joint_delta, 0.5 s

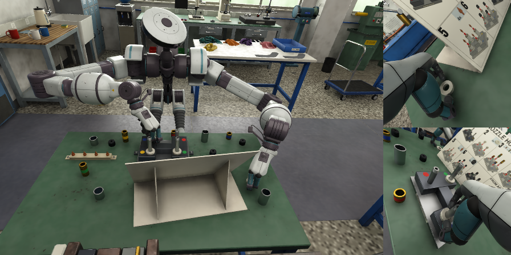R joints 128 54 -84 132 72 -68 43, 607 -65 52, -4 -2 -100, 77 64 -4, 19, tips 24 31 133, 26 84 135, 9 55 80. L joints 95 59 -45 93 77 -68 -5, 834 379 1, 0 0 -100, -86 50 -1, 29, tips 24 -24 134, 24 -93 136, 8 -54 93. Torso joints 250. Base. Camera 1422 32 717, -81 9 -58, 7 100 6

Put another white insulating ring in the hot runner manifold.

R500498498504494498504504t500496500i500503500m500499501 L500500500500500500500489t501493499i501510499m500500500 B500500500
